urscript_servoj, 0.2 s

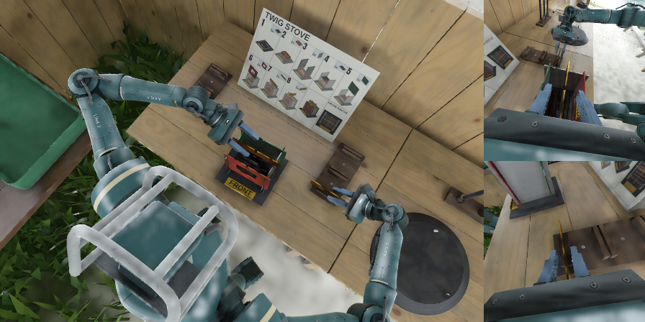R joints 68 39 -78 67 -53 74 -89, 524 -139 41, -17 75 -64, 97 23 1, 25. L joints 87 78 -87 130 -65 39 -32, 388 139 195, 26 -79 -56, -95 -31 -1, 48. Torso joints 357. Base. Camera 131 -109 1122, 21 23 -95, 75 -66 1
servoj([1.1938, 0.6869, -1.3662, 1.1645, -0.9320, 1.2880, -1.5469]) # right
rq_move(197) # right
servoj([1.5212, 1.3617, -1.5221, 2.2761, -1.1284, 0.6734, -0.5623]) # left
rq_move(144) # left
set_torso([0.357])
set_base([0.000, 0.000, 0.0000])

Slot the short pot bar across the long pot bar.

servoj([1.1929, 0.6863, -1.3666, 1.1650, -0.9331, 1.2864, -1.5462]) # right
rq_move(255) # right
servoj([1.5663, 1.4381, -1.4685, 2.2646, -1.0894, 0.7413, -0.5202]) # left
rq_move(69) # left
set_base([0.000, 0.000, 0.0001])
